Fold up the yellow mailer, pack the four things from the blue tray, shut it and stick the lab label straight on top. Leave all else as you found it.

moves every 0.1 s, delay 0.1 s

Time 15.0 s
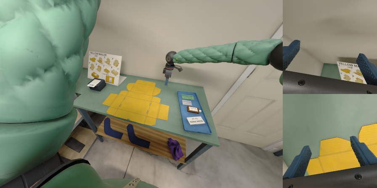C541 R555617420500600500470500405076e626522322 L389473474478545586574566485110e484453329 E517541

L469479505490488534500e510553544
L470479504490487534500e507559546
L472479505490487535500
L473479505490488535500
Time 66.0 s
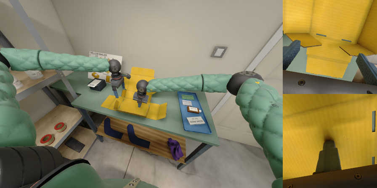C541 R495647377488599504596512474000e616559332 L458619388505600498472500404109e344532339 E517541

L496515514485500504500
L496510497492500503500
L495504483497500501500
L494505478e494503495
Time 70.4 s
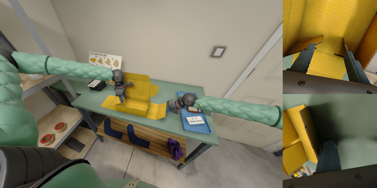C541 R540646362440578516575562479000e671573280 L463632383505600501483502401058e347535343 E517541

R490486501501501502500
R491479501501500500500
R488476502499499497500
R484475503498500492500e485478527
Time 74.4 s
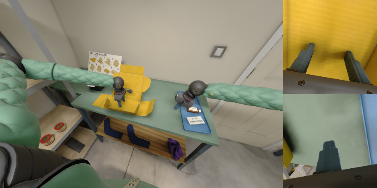C541 R557631357465593510590536476000e675553277 L458647384500600500473500404059e348543344 E517541

R454519514503500511500e479527528 L499509499
R457522512504500512500e482533521
R459525510504500514500e484538515 L500510499
R461518510504500513500e483533515
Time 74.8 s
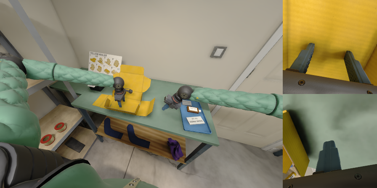C541 R538640364451586513583551478000e667565289 L458647385500600500473500404059e348543345 E517541

R463508509503500509500
R465503509502500505500
R467500507501500503500
R476492505
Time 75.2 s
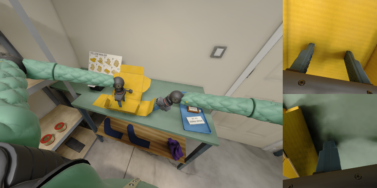C541 R521646368439578515575563481000e659575296 L458647385500600500473500404059e348543345 E517541

R487485503
R491481502
R489482502
R486482502499500497500e487485517
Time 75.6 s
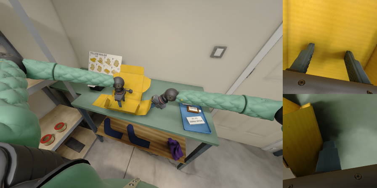C541 R513641371438577516575564481000e655574302 L458647385500600500473500404059e348543345 E517541

R484483503498500492500
R482484504497500487500
R482487503496500485500
R481488503496500484500
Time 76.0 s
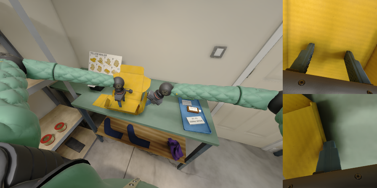C541 R507634372447584514581555479000e647565311 L458647385500600500473500404059e348543345 E517541

R481491504496500483500
R481493504496500484500
R482495504496500486500
R489497502498500491500
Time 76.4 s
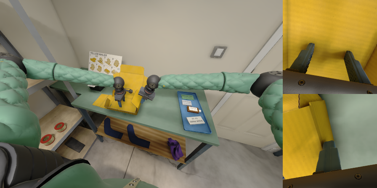C541 R498631374469595508592532476000e630553325 L458647385500600500473500404059e349543345 E517541

R497498500
R512499496502500505500
R524500493503500511500
R530503491503500514500e545521470
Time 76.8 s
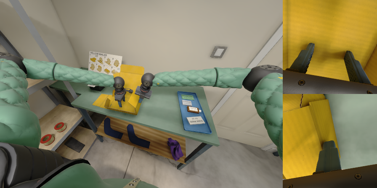C541 R498631374474596507593527476000e628551327 L459647384500600500473500404059e350543345 E517541

R531506491503499513500
R543500489501500505500
R553492486499500496500
R538491489
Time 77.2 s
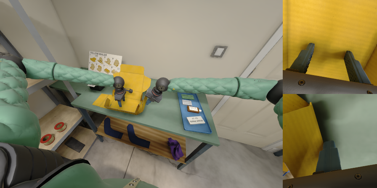C541 R512632370460591510588542477000e646556313 L458646384500600500473500404059e348542345 E517541

R514496495
hold
hold
hold
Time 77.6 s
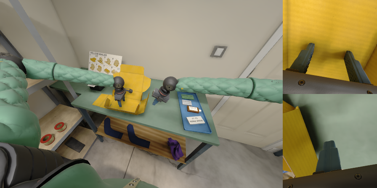C541 R522630368463592509590538477000e652554307 L458646385500600500473500404059e348543345 E517541

hold
R501473499499500494500 L498482500500499500540
R498450499498500490500e483457515 L494454502500499500540e490485489
R481448502497500489500 L485439505500499499540e484481482
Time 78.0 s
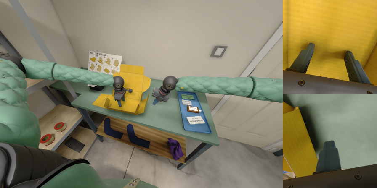C541 R522626368466594509591535477000e651550308 L457644384500600500474500403059e347542343 E517541

R465461505497500490500 L475442507500499499540e480489477
R452478510498500492500 L461457515500499498500e476499472
R446492514499500495500 L454473519499500497500e475505470
R443498516499500496500 L469486514499500497500e487504483
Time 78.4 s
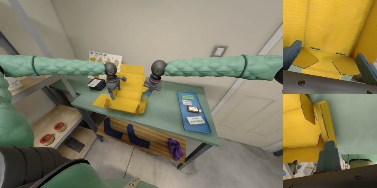C541 R509609371480598505595520475000e634534320 L447621389502600500475500403105e337538331 E517541

R445500516499500496500 L491496504
R451510514500500496500
R457525511500500497500
R474541507
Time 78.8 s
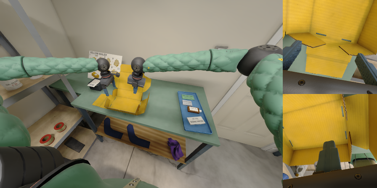C541 R485611378487599503596513475000e609533334 L439618392505600499475500403105e333539325 E517541

R488555503
R496561502e485539507
R498557502e485535506
R498540501
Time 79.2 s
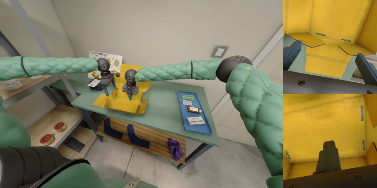C541 R477634381488599502596512475000e599546339 L439619392505600499475500403105e333539325 E517541

R499524499
R501512499
R501512498
R501510498
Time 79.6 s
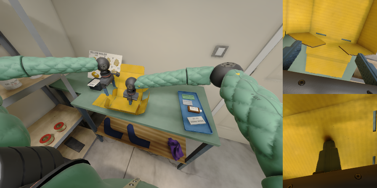C541 R476646381488599503596512475000e597552339 L439617392505600499475500403105e333539324 E517541

hold
hold
hold
hold
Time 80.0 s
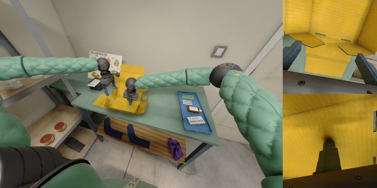C541 R476646382488599504596513475000e596553340 L439618393505600499475500403105e333539326 E517541

hold
L500498499
hold
L500498499
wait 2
L497506502491500503504
L493514504483500504500
L494515498486500503500e515497519
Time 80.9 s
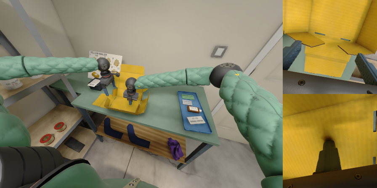C541 R476646383488599503596513475000e596553341 L438619394503600494475495403105e334539328 E517541

L496511489
L497512488509500498500
L497518491518500496500
L498514495513500497500
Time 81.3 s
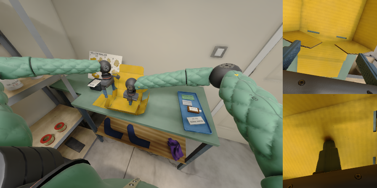C541 R476647382488599503596513475000e596553340 L436625392502599488475489404108e334540328 E517541

L500509498
hold
hold
L508511495500497500460
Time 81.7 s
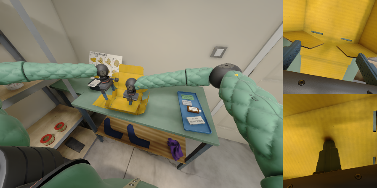C541 R476647383488599503596513475000e596554341 L436627392505600500475502403107e331542324 E517541

L514514492500495500460
L517518491500494500460
L516521491501494500460
L513518493501495500481e510501513
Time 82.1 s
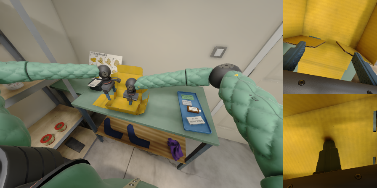C541 R476647383488599504596513475000e596554341 L441628390505600501481502402078e333542327 E517541

R501505497 L509515494500497500500e507499510
R503485493 L504512496500498500500
R504460488
R504441487500500501500
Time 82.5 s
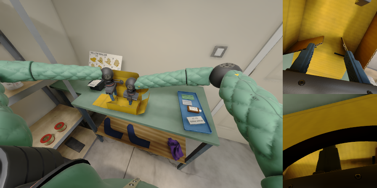C541 R476644382488599503596512475000e596552341 L445631387505600501486502401058e335541329 E517541

R505440487
R507441487500500501500
R512446487500500502500e516474492
R529462486500500503500e534482485
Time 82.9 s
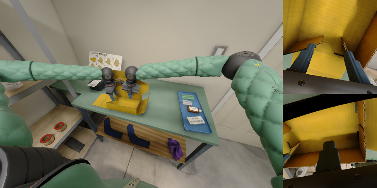C541 R478619376487599504596514475000e603538338 L445631387505600501486501401058e335541329 E517541

R547481486501500504500
R556492486501500505500
R556497487501500505500
R557500487501500505500e555509466
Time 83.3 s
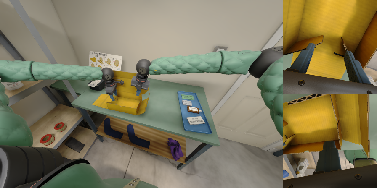C541 R495609371481598505595520476000e624534328 L445631387505600501486501401059e335541330 E517541

R554504488501500506500
R541519493501500508500
R528538498502500510500
R515550503503500511500e522547481 Le503503504
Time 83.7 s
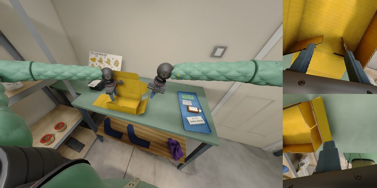C541 R517612367471595508592530476000e647540312 L444631387505600501486501401058e335541330 E517541

R507552504503500511500e513546487
R502532502502500507500
R501510500
R500499500
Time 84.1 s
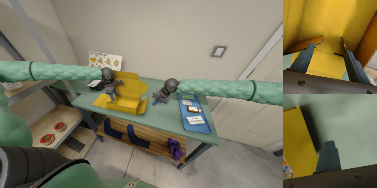C541 R521631368458590511587544478000e654557305 L444631387505600500486501401059e334541329 E517541

hold
hold
hold
R486504503502500510500
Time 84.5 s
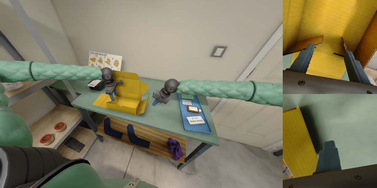C541 R521632368458590511587544478000e654557305 L444631387505600500486501401059e334541329 E517541

R472508507504500517500
R474502507502500508500
R481491504500500495500
R482486503498500489500
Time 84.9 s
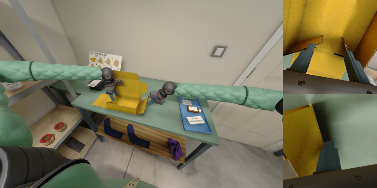C541 R511633371447584513581555479000e652565306 L444631387505600500486501401058e334541329 E517541

R484487502497500488500
R489492501498500492500
R495497500
hold
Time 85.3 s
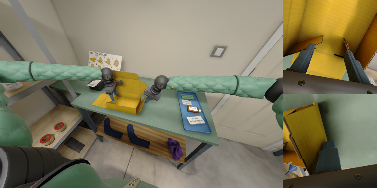C541 R507628372459591511588542477000e643556316 L444631387505600501486502401058e335541329 E517541

hold
R504502502499500497500e494495505
R507504506498500493500e490493508
R508502514494500495500e488499509 Le503501505
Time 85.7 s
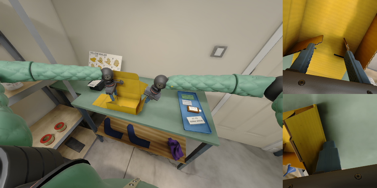C541 R508629373462592510589539477000e641554317 L444631387505600502486502401058e334542329 E517541

R508501520490500499500e489507508
R507500522489500502500e490512507
R505498520490500503500
R503498513493500503500
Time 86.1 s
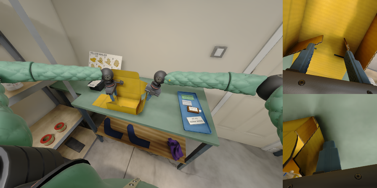C541 R511630381463593496590534472000e638555319 L445632387506600502486503401059e334542329 E517541

R500498507496500503500
R497497504499500502500
R495496500501501502500
R494497488506501500500
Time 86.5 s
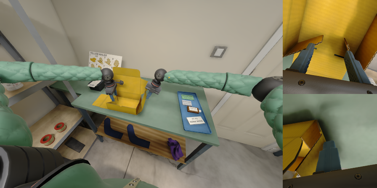C541 R510630385460591492589536470000e636558320 L444632387506600502486503401059e334542329 E517541

R493498476511500498500
R493498471512500497500
R494499472510500497500
R496500482506500499500e500494500
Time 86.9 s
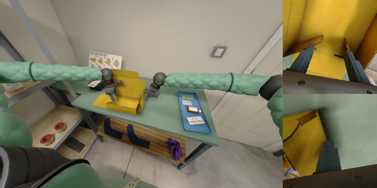C541 R507629375463593506589537475000e639555319 L444632387506600502486503401058e334542329 E517541

R499500493e498500501
hold
R500499499500500500500
hold
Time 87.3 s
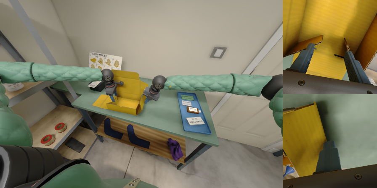C541 R506631373463593509590538477000e640554318 L444633387506600502486503401059e334542329 E517541

hold
R493496501499499497500
R486493504499499494500
R481493505498499489500
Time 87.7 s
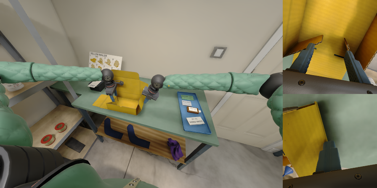C541 R504629373466594508591535477000e638553319 L444633388505600502486503401059e334542329 E517541

R483494504497500487500
R489496502498500491500
hold
hold
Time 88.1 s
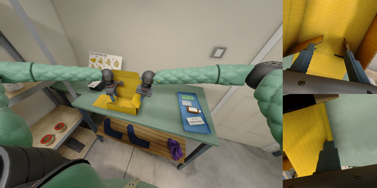C541 R499628375480598505595521476000e625546328 L445633387506600502486503401058e335542329 E517541

R501499499500500500528
R500499499
hold
hold
